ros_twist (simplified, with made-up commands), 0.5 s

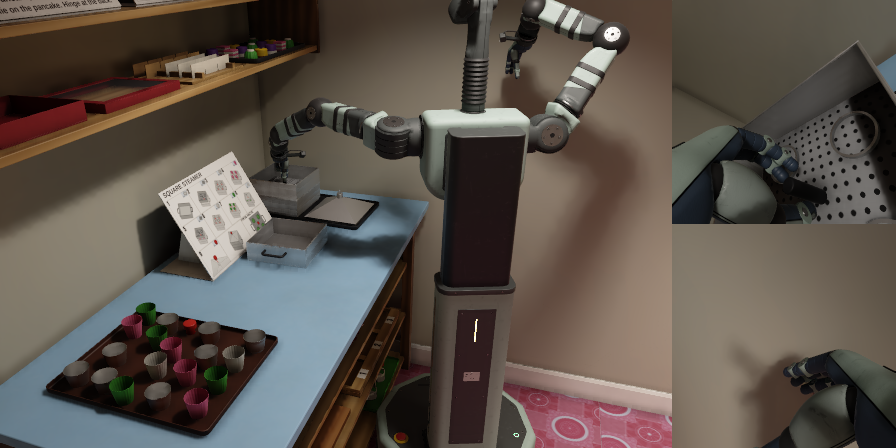R 401 -202 517, -1 0 -100, 100 0 -1, 81, tips 13 -10 103, 18 89 104, 3 90 105, -11 90 102. L 583 574 117, 5 1 -100, -99 -9 -5, 28, tips 12 -19 104, 20 -60 105, 5 -60 105, -9 -34 56. Base. Camera -1492 369 863, 91 1 -42, 0 -100 -3

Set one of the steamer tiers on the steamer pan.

right_twist: {linear: {x: 0.000, y: 0.000, z: 0.000}, angular: {x: 0.00, y: 0.00, z: 0.00}}
right_gripper: {position: 0.081}
right_thumb: {thumb_x: 0.000, thumb_y: 0.000, thumb_z: 0.000}
right_index: {index_x: 0.000, index_y: 0.000, index_z: 0.000}
right_middle: {middle_x: 0.000, middle_y: 0.000, middle_z: 0.000}
right_ring: {ring_x: 0.000, ring_y: 0.000, ring_z: 0.000}
left_twist: {linear: {x: 0.000, y: 0.000, z: 0.000}, angular: {x: 0.00, y: 0.00, z: 0.00}}
left_gripper: {position: 0.013}
left_thumb: {thumb_x: 0.000, thumb_y: -0.013, thumb_z: 0.000}
left_index: {index_x: 0.000, index_y: 0.019, index_z: 0.000}
left_middle: {middle_x: 0.000, middle_y: 0.019, middle_z: 0.000}
left_ring: {ring_x: 0.000, ring_y: 0.000, ring_z: 0.000}
cmd_vel: {linear: {x: 0.000, y: 0.000}, angular: {z: 0.000}}
